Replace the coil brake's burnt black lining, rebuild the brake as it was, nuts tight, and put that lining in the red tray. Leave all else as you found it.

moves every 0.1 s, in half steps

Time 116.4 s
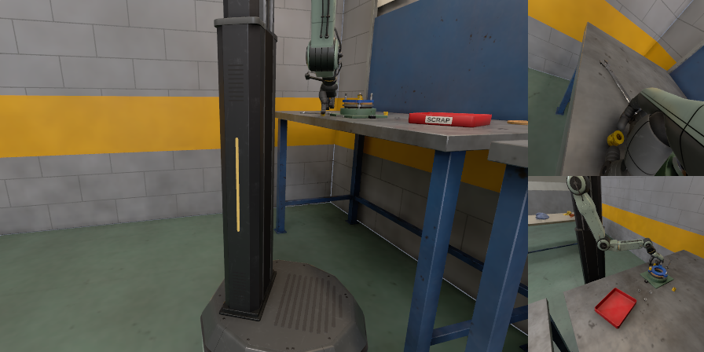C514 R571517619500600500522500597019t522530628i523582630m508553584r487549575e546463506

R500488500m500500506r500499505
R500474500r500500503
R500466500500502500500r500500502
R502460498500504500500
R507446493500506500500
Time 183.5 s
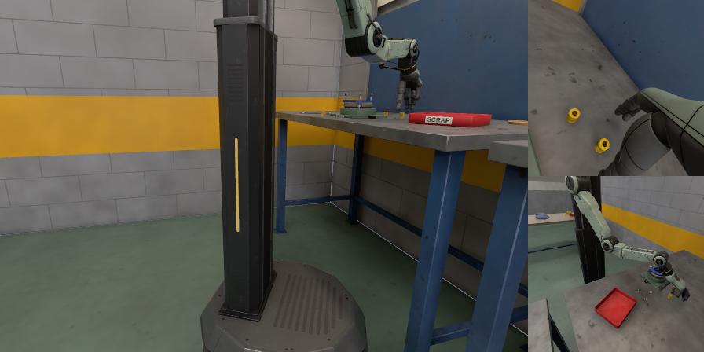C514 R659505596500600500570500572115t519487647i531625649m508625649r487549579e579450511

R477474507500506500500t500510501i500495500m500492500
R465460508498510500500t500512501i500492501m500490501
R453448511498512502500t500511500i500491500m500490500
R442438517498514502500t500510500i500490500m500489500
R436430517498516502500t500510500i500490500m500489500
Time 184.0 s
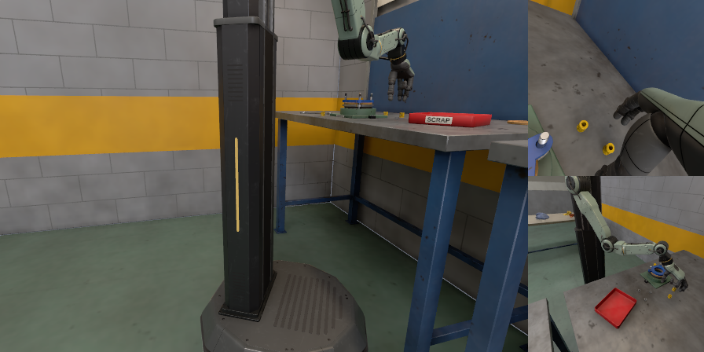C514 R650495598499600500576501566092t519502649i531614650m508613650r487549579e573453512

R432426518498518502500t500511500i500490500m500489500
R428424518496518502500t500511500i500490500m500489500
R426426520496520504500t500510500i500489500m500489500
R426438520496522504500t500502500i500490500m500495500
R436488517496526504500t500502500i500495500m500496500
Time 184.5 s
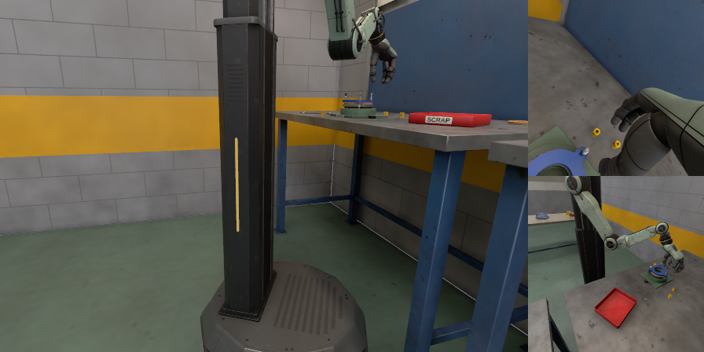C514 R630475603497600499586503551060t519518649i531598650m508595650r487549579e565452519

R449540514496528504500t500498500i499500500m500499500
R471570507498524504500t501509499i500496500m500494499r500500499
R492576503498518502500t500501500i500498500m500499500r500500501
R500566500498512502500t500503500m500499500
R500550500500508502500t499498500m500502500
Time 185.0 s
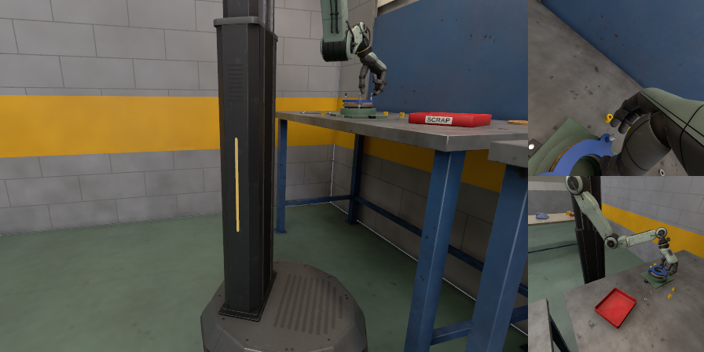C514 R621490606494600498595507530052t520520649i531592650m508591650r487549580e560454519

R500536500m500501500
R500528498t500499500
R500524498
R500522500
R500512500
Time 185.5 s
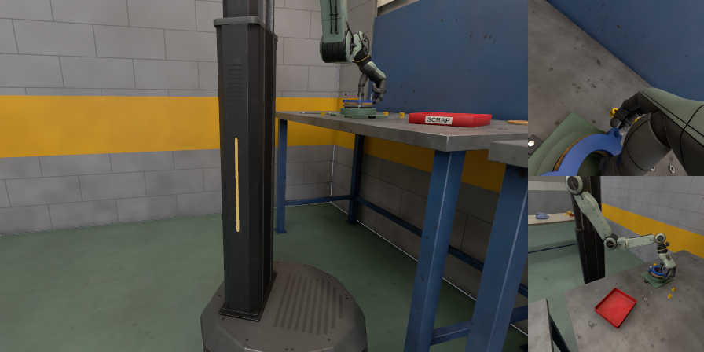C514 R621498605493600498596507528054t519520649i531592650m508592650r487549580e559455518

hold
hold
R500500500t500502500i500498500m500499500
Rt500505500i500495500m500495500
Rt500505500i500495500
Rt500504500i500495500m500496500
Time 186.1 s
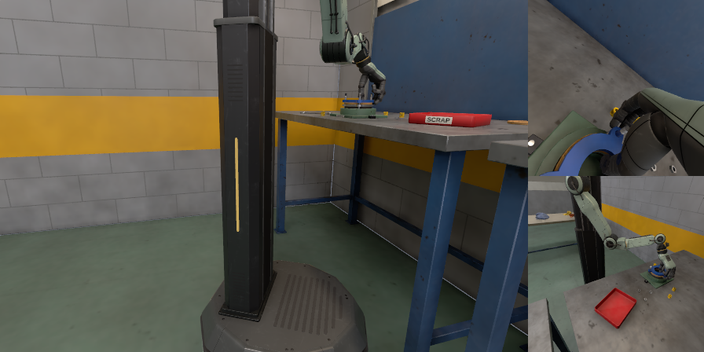C514 R621499605493600498596507528046t520523649i531589650m508588650r487549580e559455518

Rt500504500i500495500m500496500
Rt500504500i500500499m500495500
Rt500504500i500501500m500501500
Rt500499500i500499500m500499500
Rt501513497i499490499m500493498r500500498
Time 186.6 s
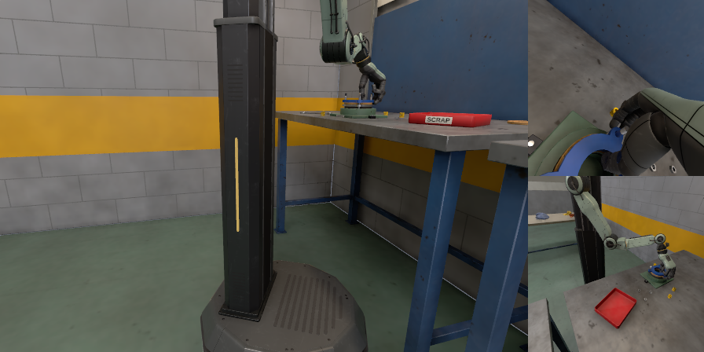C514 R621499605493600498596507528042t520527649i531588650m508587650r487549580e559455518

Rt502528492i498483496m499484495r500500496
Rt504538486i498479494m499480492
Rt503531490i498483496m500485495r500500496
Rt502525493i498487497m500488496r500500497
R500494500500502502500r500500497
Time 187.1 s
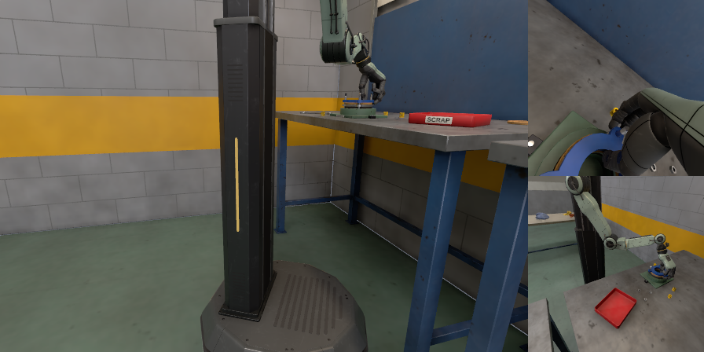C514 R621499606494600498596507528036t520530648i532585650m507585649r487549575e559455518

R500492500498502504500r500500497
R500488500498500504500t503529491i497485496m500486495r500501497
R500486500498500504500t504533489i497483495m500484494r500501497
R500484500498500504500t504537487i497481495m500482494r500501497
R500484500m500483494r500501497
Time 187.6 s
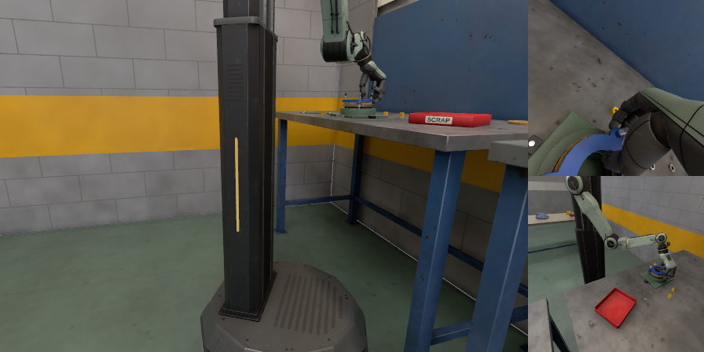C514 R621497606491600497596510528036t519529648i531584649m507584649r487550570e560454519

R500488500500500504500
Rr499502498
R500490500498500504500
hold
hold
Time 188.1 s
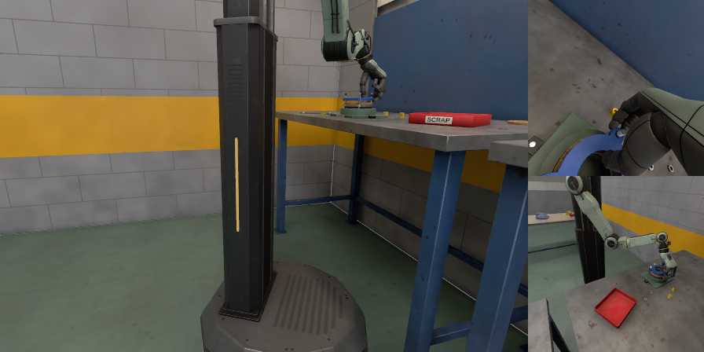C514 R621496606490599497595511528035t519529649i531584649m507584649r486552567e561453520

hold
hold
R500492498501500506500
R500492498501500508500
R500492498501500508500
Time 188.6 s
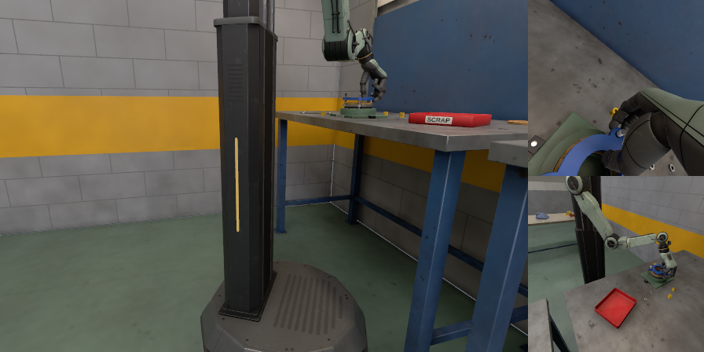C514 R621496606488599497595513528035t519529649i531584649m507584649r486552567e561453520

R502490498
R500484500501500506500
R500478500
R500470498
R500464498
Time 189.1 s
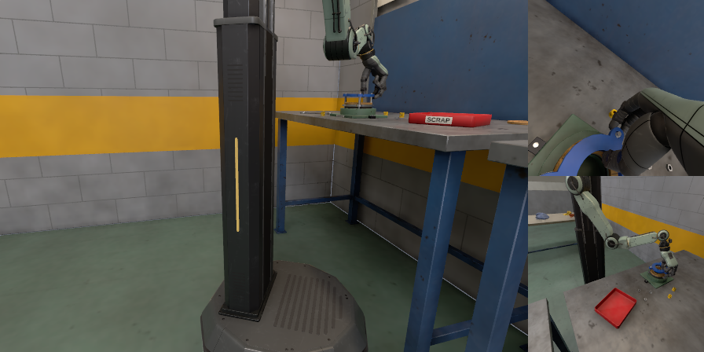C514 R621491606485599498595515528035t519529649i531584649m507584649r486552567e562453520

R500460498
R502460498
R509456489498494504500
R520458478498488502500
R535486458498484502500
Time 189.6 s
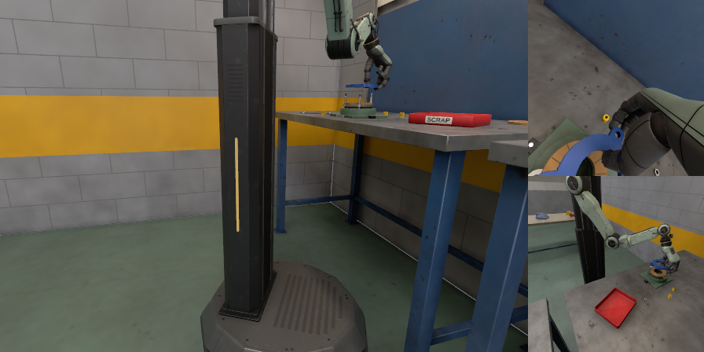C514 R624482602486599497593514534035t520529649i531584649m507583649r486552567e565452521

R551518438500482502500
R560536429500482502500
R562538427500484502500
R562540427500484502500
R560542427500484502500
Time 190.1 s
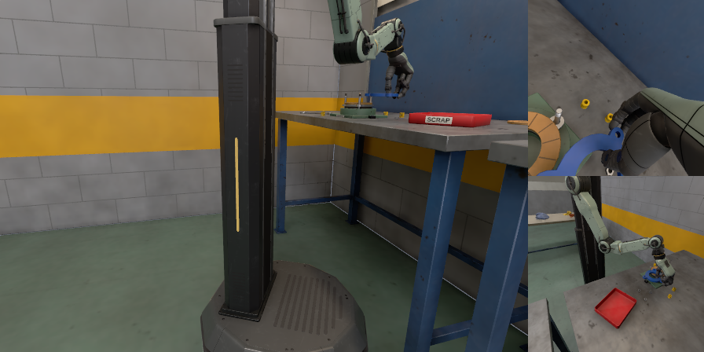C514 R641493583486599495586514549035t520529649i531584649m507583649r486552567e569457507

R560540429500484500500t502537486m501485495
R557540433500484500500
R544542449498486500500
R528544465498488500500
R514538482498490500500
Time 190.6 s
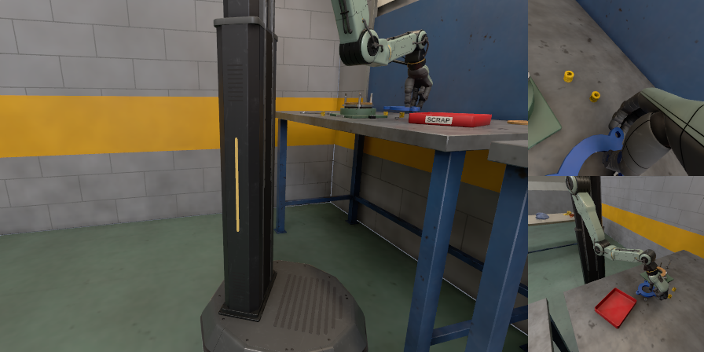C514 R654507568488599494578513561035t518529648i531584649m507584649r486552567e572459498

R503530494498494502500
R500518498
R500512498
R500510498
R498508500
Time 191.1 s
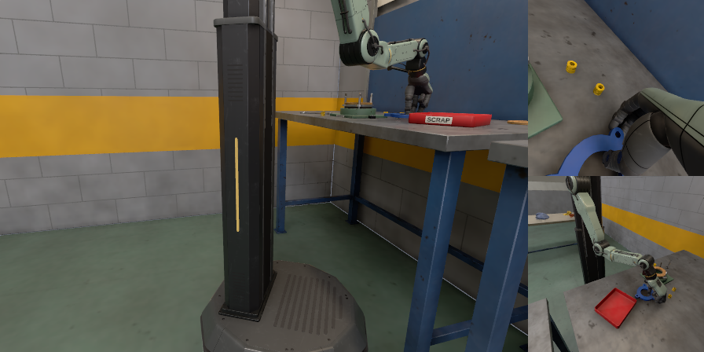C514 R654513568488599494577513562035t518529648i531584649m507584649r486552567e572459497

R500502500
hold
R498500500498498502500
hold
Rt505538486
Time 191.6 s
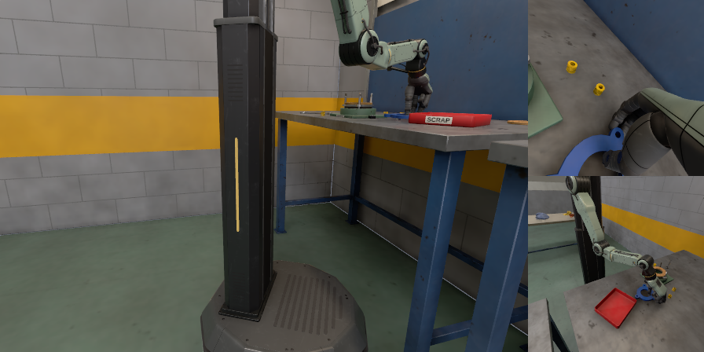C514 R654513568489599494577512563035t518529648i531584649m507584649r486552567e572459497

R498504498498500500500t504529491i497486497m501488497
Rt501510498i499495499m500496499
R500502500t499500500i500501500m499500500
Rt500499500m500501500
Ri500501500
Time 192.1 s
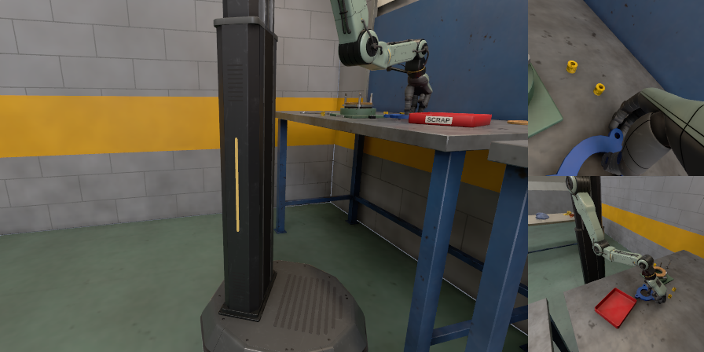C514 R654513568489599494577512563039t518526649i531584649m507584649r486552567e571459497

Rt500501499i500502500m501502500
Rt500499499i500505500m500504500
Rt500494499i500510500m501509500r500498504
Rt501492500i499512501m501511501r500499506
Rt501495500i499512501m501511501r501499506
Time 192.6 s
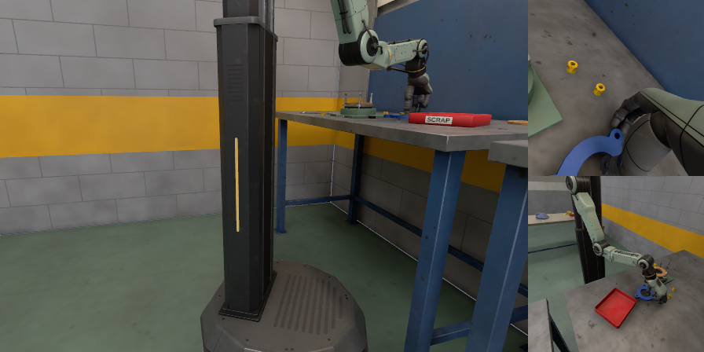C514 R654512568489599494577512563054t519520648i531592649m508593649r486551572e572459497

R500502498t501499500i499510501m501508501r501499507
R500494498t500501500m501506501
R500484500i500505501r500498505
R502472502i501498500m500499500
R500466500500502500500i501493500m500495500r500499502
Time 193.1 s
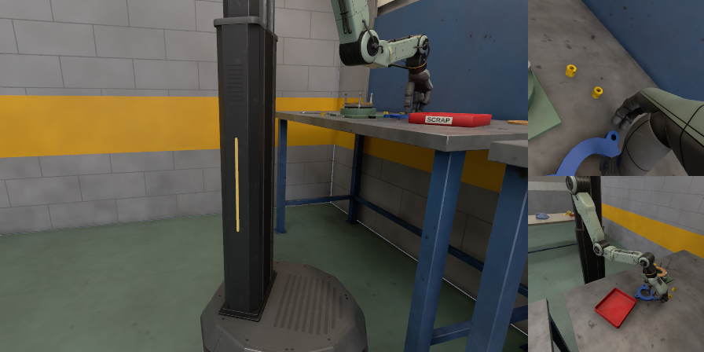C514 R654508568489599494577513563060t519520648i531599650m509599650r487548579e572459498

R494460501500504498500i500492500m500493500
R487452506502506498500i500494500m500494500
R472446515502510498500
R455448525500512498500
R434458536502512498500
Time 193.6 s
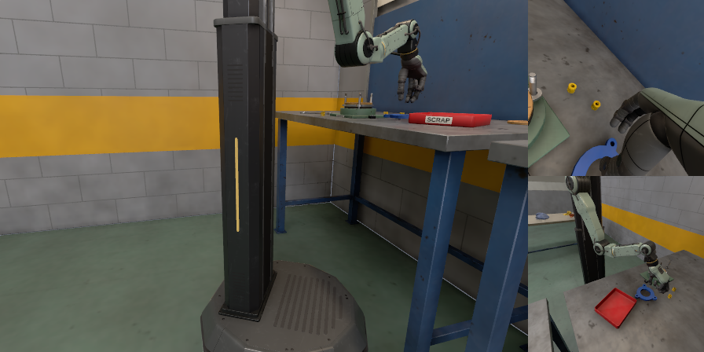C514 R646494572491600496582510556053t519520648i531592650m509592650r487548580e569460499

R420468541502512498500
R414474544500512498500
R415476546500512496500
R415476546502510496500
R415476546502510498500
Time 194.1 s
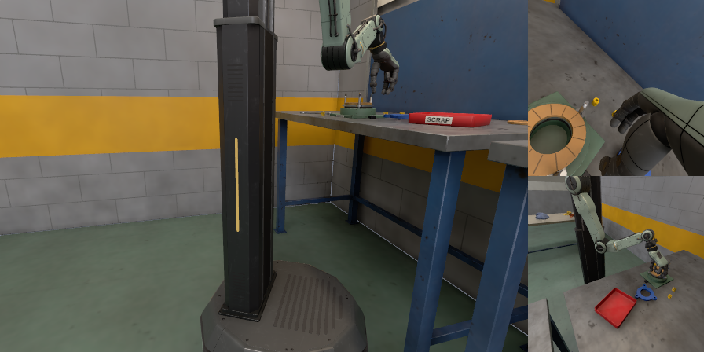C514 R622487585495600498589505546053t519520648i531592650m509592650r487548580e558462501

R414476544500512498500
R414478544500512498500
R417492546502512498500
R422510543502514498500
R441532531502514496500
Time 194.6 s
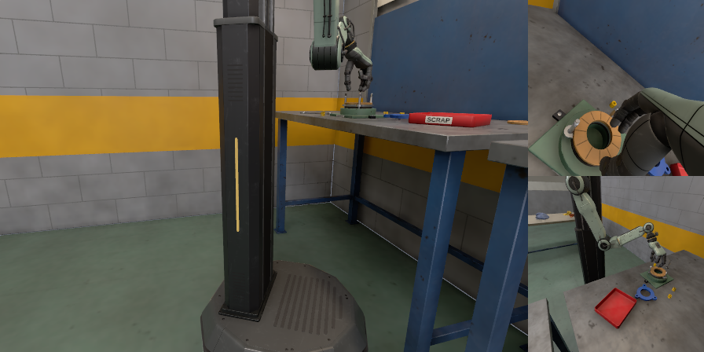C514 R601485596498600500594502535053t519520648i531592650m509592650r487548580e549462507

R464550518500512496500
R483550508500508498500
R494540503502506500500
R498532500
R500526498500500500500
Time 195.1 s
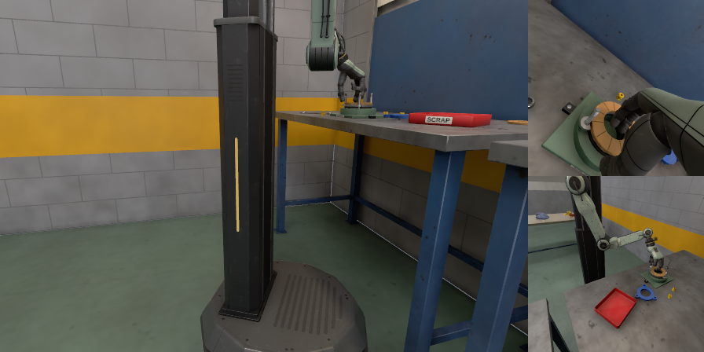C514 R596497598500600500596500528053t519520648i531592650m509592650r487548580e546463506

R500524498
R500520500
R500512500
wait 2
R500498500
Ri500498500m500498500
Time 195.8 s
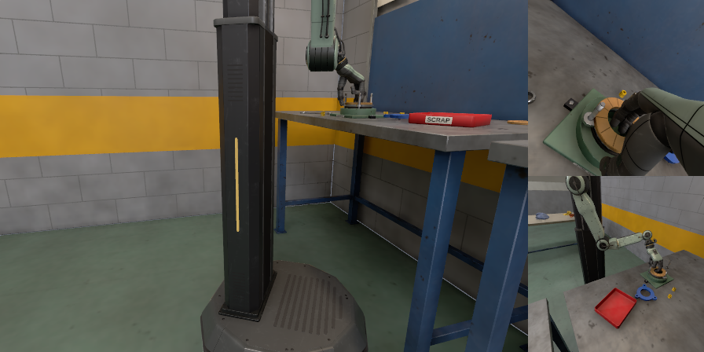C514 R596501598500600500596500528053t519520648i531592650m509592650r487548580e545463505

Rt500504501i500495500m500495500
Ri500495500m500495500
Rt500504500i500495500m500495500
Rt500505500i500494500m500495500
Rt500505500i500495500m500495500
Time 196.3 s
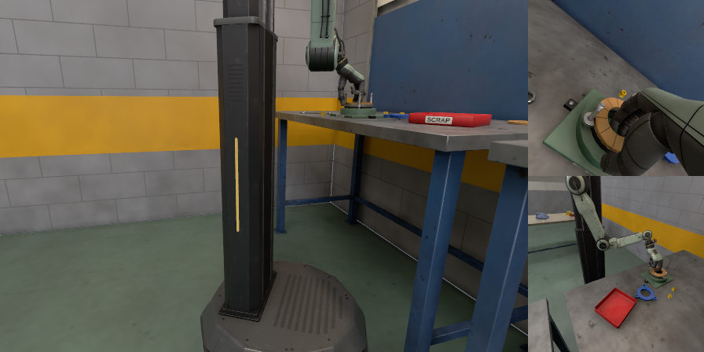C514 R596501598500600500596500528041t519525649i531584650m508585650r487548580e545463505

Rt500505500i500494500m500495500
Rt500505500i500494500m500495500
Rt500505500i500494500m500495500
Rt500505500i500499500m500498500
Rt500505500m500501500
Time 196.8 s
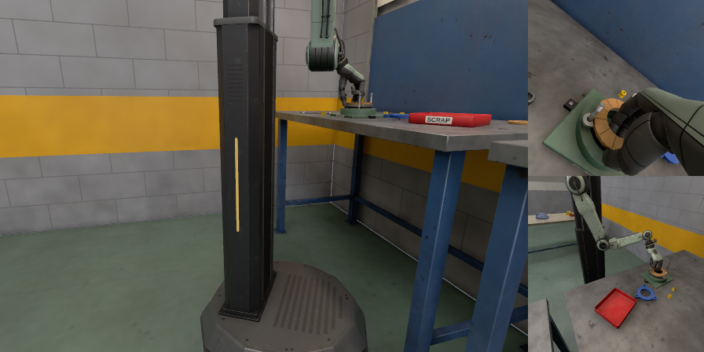C514 R596501598500600500596500528028t519532649i531578651m509578650r487548580e546463505

Rt501508498i499494498m499496498
Rt502522493i498486496m499488495r500501497
Rt504534486i497479493m499481492r500500496
Rt504537485i497478493m499480492
R500496500500500498500t504537485r500500497
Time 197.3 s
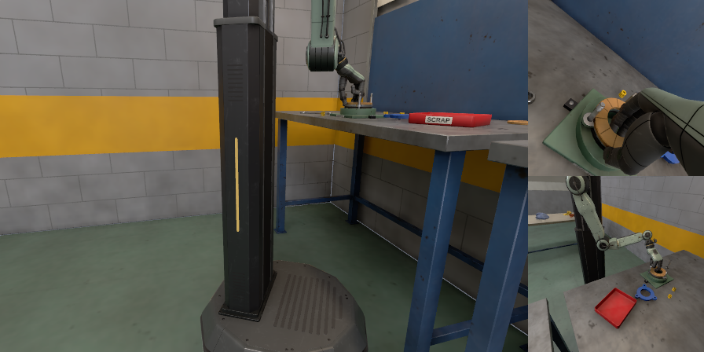C514 R596501598500600500596500528023t520535648i530577650m509577649r487548576e545463505

R498492500t503534486i498480493m499482492r500500497
R498490500502500496500t502528490i499484494m499486494r500500497
R500490500t502526491i498484495r500501497
R500492500502500498500t503530489i498483494m498484493r500501497
Rt503534487i497481493m498483492r500501497
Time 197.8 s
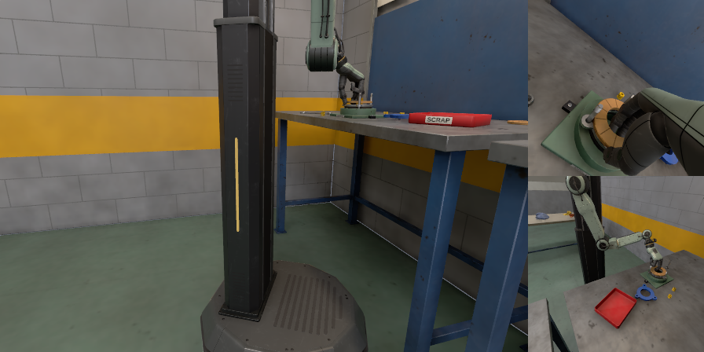C514 R596499598503600501596497528023t519535648i530576650m509577650r487549571e545463505

Rt503528491i498484495m499486494r500501497
Rt502526491i498485495
R500498500r500501498
R500490500r499502499
R502482500
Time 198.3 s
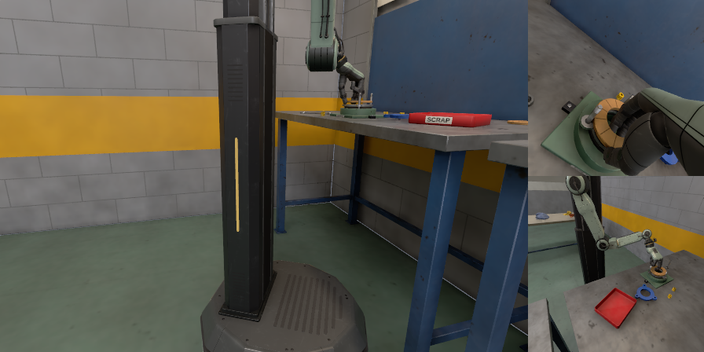C514 R596498598503600501596497528023t519534648i530576650m509577650r486551568e545463505

R502474500t503530489i498483494m498484493
R500468500t503529490i498484495m498485494
R500464500t503532488i498482494m498483493
R500464500t504536486i498480493m499482492
R500464500t504537485i498479492m499481491
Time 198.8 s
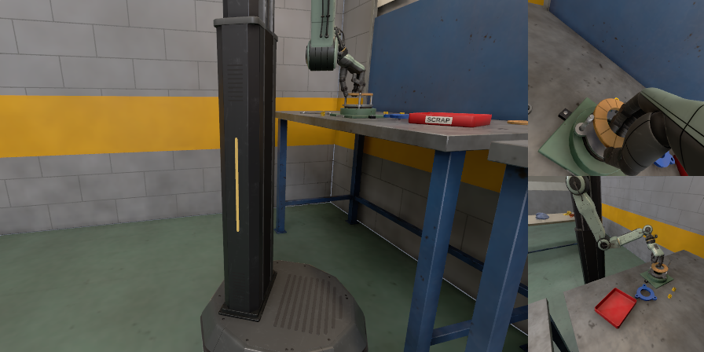C514 R597490598503600501596497528023t519535648i530576650m508577650r486552568e546462507

R502462498500498500500
R513460486500492500500i497480493m498480491
R525464469500488500500
R541486449500486500500
R555512431500486500500
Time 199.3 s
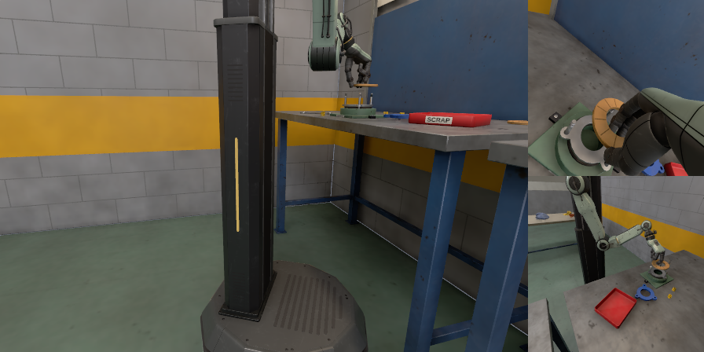C514 R602481592503600501593497536023t519535648i531575650m509577650r486552568e548463504

R560524425502486500500
R562526423502486500500
R562528423500486500500
R562528423500486500500t506538485
R562526423502486500500
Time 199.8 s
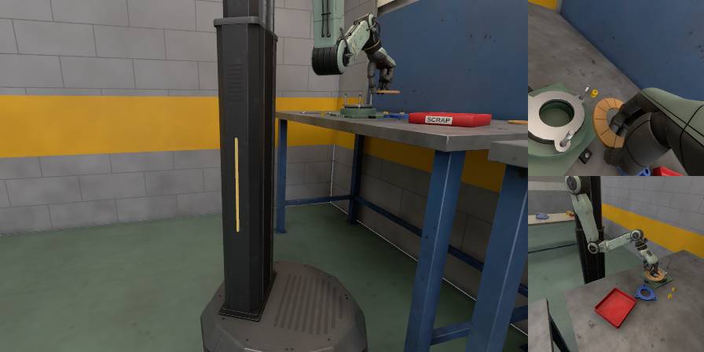C514 R619489571501600502587498549023t519535648i531575650m509577650r486552568e548468487

R562528425500486500500
R556536429500486498500
R550544440500488498500
R535550458500488500500
R519550476502490500500
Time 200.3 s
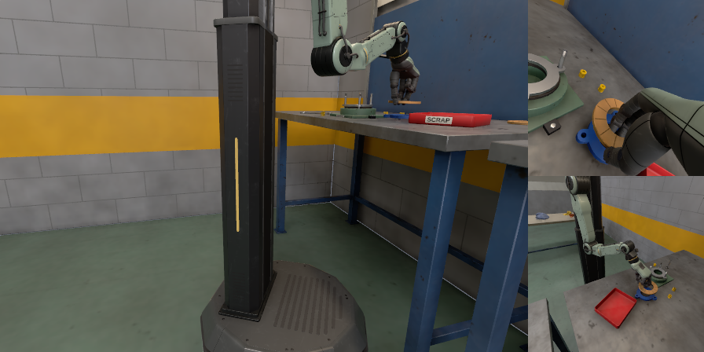C514 R634500553500600503580498560023t519535648i531576650m509577650r486552568e548469479

R509542489502494498500
R502530496500496498500
R500522498
R500518500
R500514500
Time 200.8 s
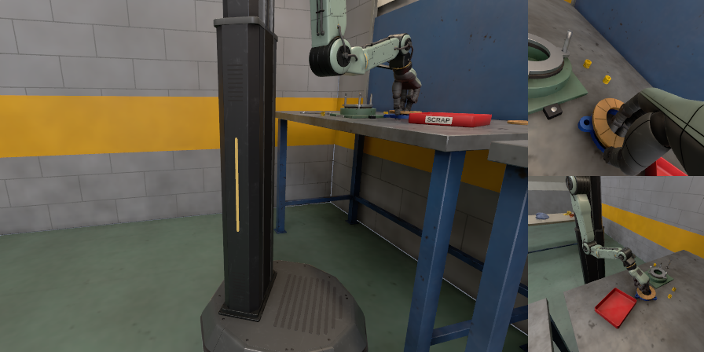C514 R635509552500600503578498563023t519535648i531576650m509577650r486552568e546469478

R498512500
R498506500
hold
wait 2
R500502500t503520494i499490497m499490496
Rt500501500i500499500m500499500
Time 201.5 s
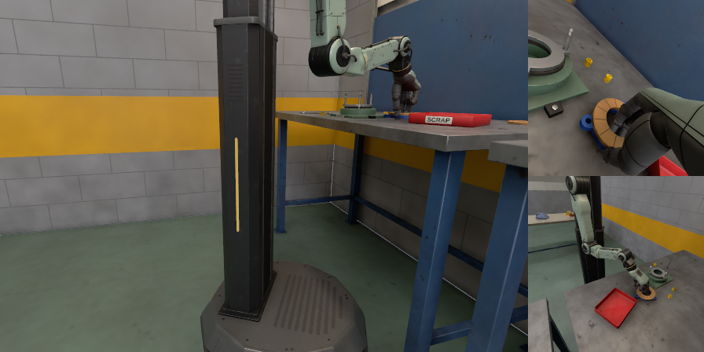C514 R635510552501600503578497563024t519534648i531576650m509577650r486552568e546469478

Rt500499500i500501500m500501500
hold
Rt500500499i500501500m500501500
hold
Rt500496500i500505500m500505500r500500501
Rt500493500i500510499m499509499r500498505
Rt501490500i500512499m499511499r500499506
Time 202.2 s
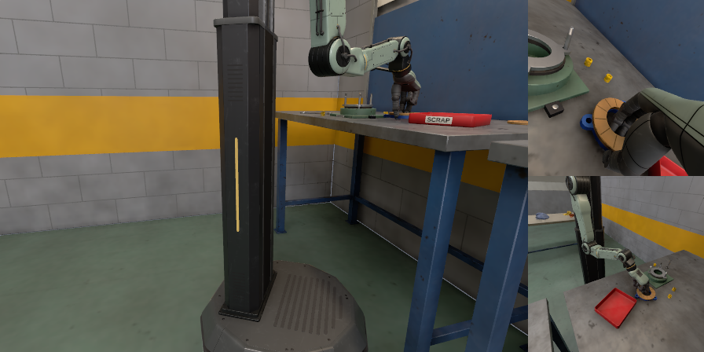C514 R635511552501600503578497563035t519528648i531582650m509584650r486552569e546469477

Rt501490501i500511500m499510500r500499506
Rt500494500i500506500m500505500r501499506
Rr501498505
Rr501498504
Rr500499502
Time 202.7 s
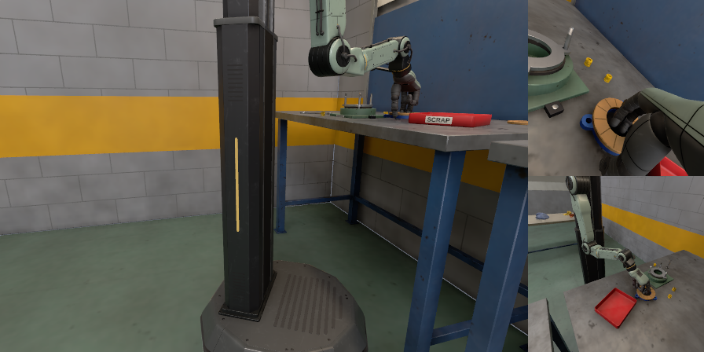C514 R635511552501600503578497563054t519519648i531593650m509592649r487549578e546469477

R500494500
R500482500
R500472500
R500470500
R498464504500502500500
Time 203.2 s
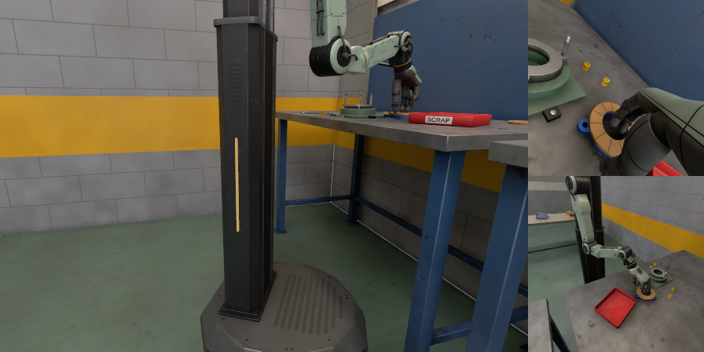C514 R635505552501600503578497563054t519519648i531593650m509592649r487548579e546469478

R497454510500506500500
R493448529500508500500
R488448552500510500500
R482450572500510500500
R479452583500510498500
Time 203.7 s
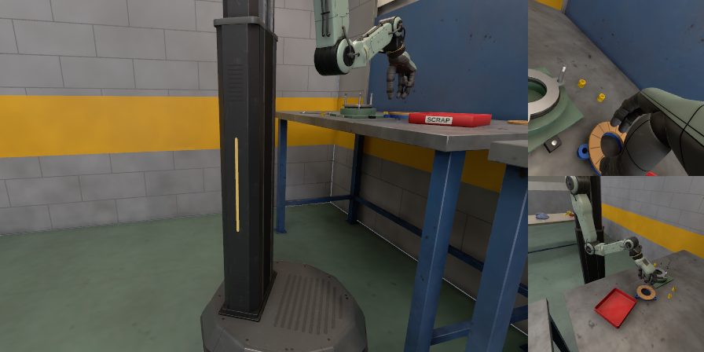C514 R632492563501600504582497557054t519519648i531593650m509592649r487548579e551467485

R478454587500512498500
R476452589500512500500
R476452587500510500500
R478452587500510500500
R476460589500512500500
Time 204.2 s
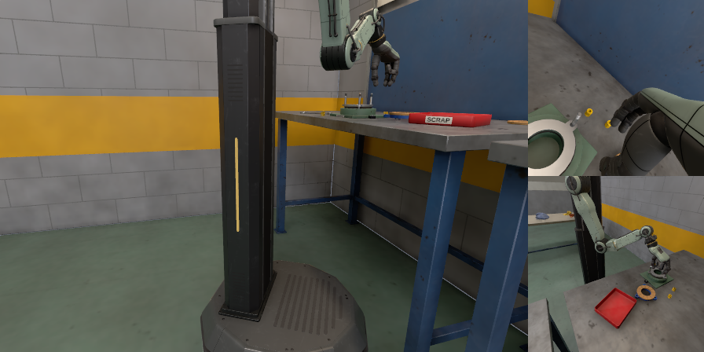C514 R626478587503600503588496547054t519519648i531593650m509592649r487548579e558462504

R474474591500516498500
R479508579500516498500
R486552556500516498500
R491580529502514498500
R497582508502510498500
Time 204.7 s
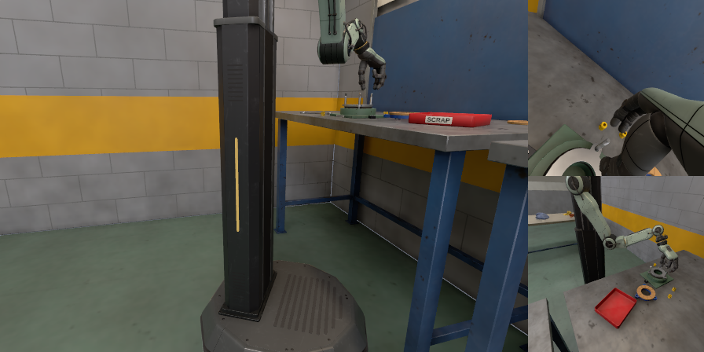C514 R621485606505600501594495533054t519519648i531593650m509592649r487548579e557456516

R500570498502508500500
R502556496502506500500
R500542498500504500500
R500532498
R500524498
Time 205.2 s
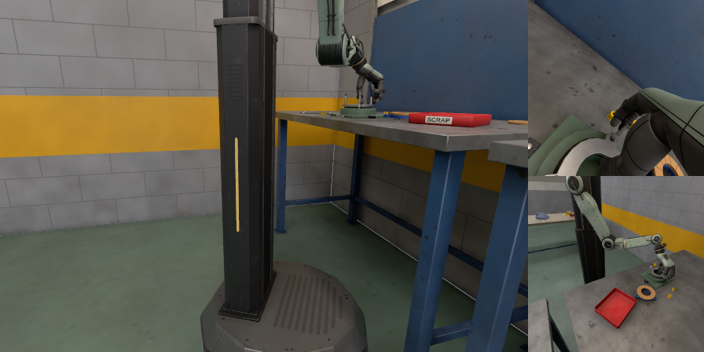C514 R621500606505600501596495528054t519519648i531593650m509592649r487548579e555458515

R500522498
R500516500
R500508500
hold
hold
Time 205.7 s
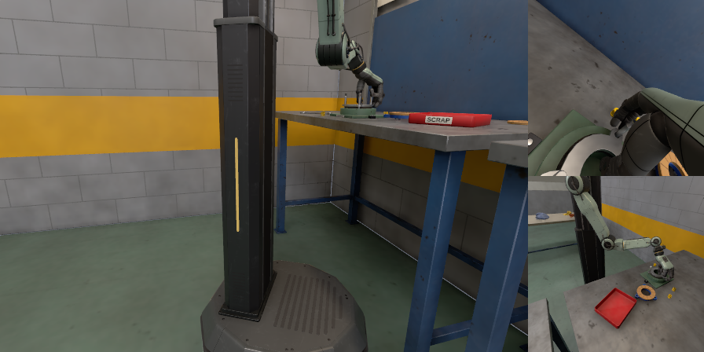C514 R621503606505600501596495528054t519519648i531593650m509592649r487548579e555458514

hold
Rt500503500i500497500m500498500
Rt500505500i500495500m500496500
hold
Rt500504500i500496500m500496500
Ri500496500m500496500
Rt500503500i500496500
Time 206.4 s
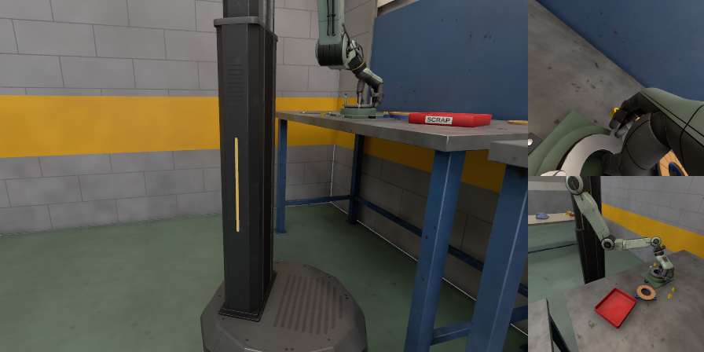C514 R621503606505600501596495528043t519525648i531587650m509588649r487548579e555458514

Ri500499500m500501500
Rt500503500i500501500
Rt500504500i499497500m499497500
Rt502519496i498489498m499489498r500500498
Rt503532490i498481495m499483494r500500496
Rt504537487i498480494m500482493
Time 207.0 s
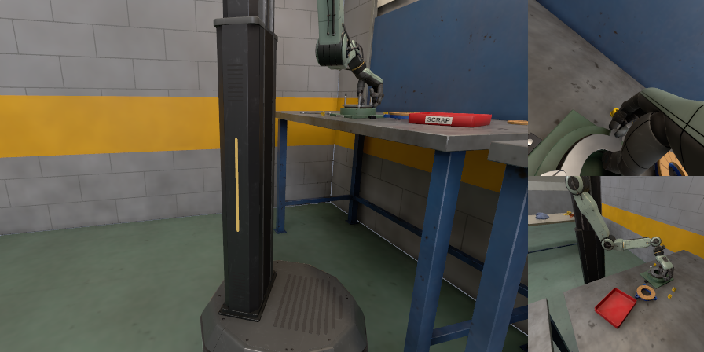C514 R621503606505600501596495528037t519529648i531584650m508586650r487549578e555458514

Rt504538487i498479494m500481493r500500497
Rt504537487r500500497
R502496500r500500497
R502492500498500504500r500501497
R502488502499500508500m500482494r500501497
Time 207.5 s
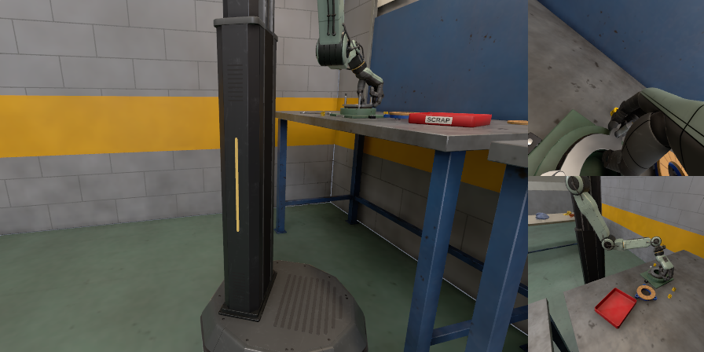C514 R621503605504600501596496528034t519530648i532583649m508585649r487549573e556458514

R502486502499500508500
R500488500499500506500t504538486r500501497
hold
hold
Rr500502498
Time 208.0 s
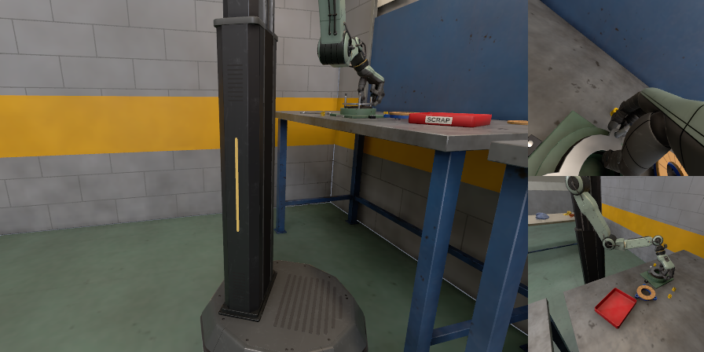C514 R621501606500600500596500528035t519529648i532582649m508584649r487550568e557457516

hold
hold
R500492498500500504500
R500484498501500506500
R500476500
R500470500
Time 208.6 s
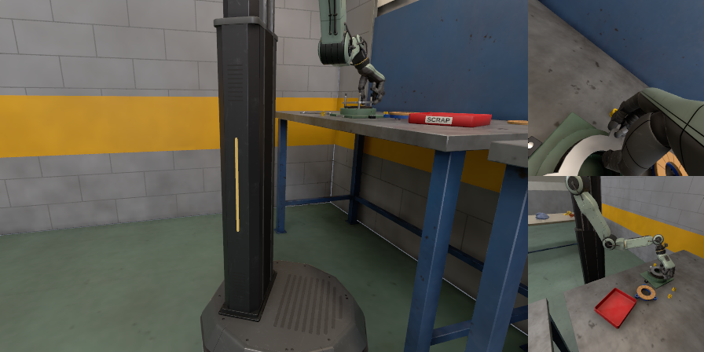C514 R621499606498600501596502528035t519529648i532582649m508584649r487552567e558456516

R500462500498500502500
R500458498
R498462498
R500464498
R500464500
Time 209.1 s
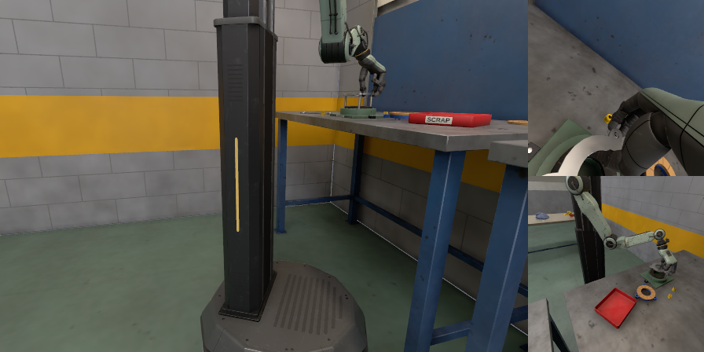C514 R621491606498600500596502528034t519529648i533582649m508584649r487552567e558455518

R504458496500496502500
R509454487500490502500
R525466471500486502500
R544494449498484502500
R557518433498484502500
